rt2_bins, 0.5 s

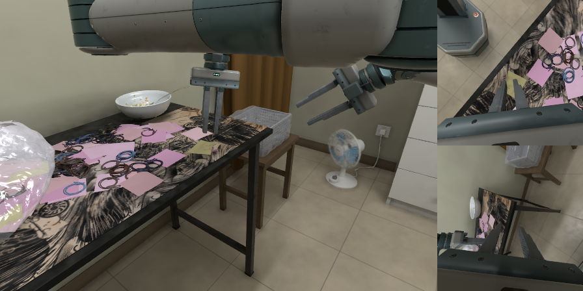R 536 126 856, 47 64 -61, -36 -49 -79, 50. L 536 408 825, -20 14 -97, -5 99 16, 18. Camera -175 457 1136, 89 -9 -46, -11 -99 -2

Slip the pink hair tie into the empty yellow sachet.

0 128 128 128 128 128 128 155 122 121 122 160 108 65 219
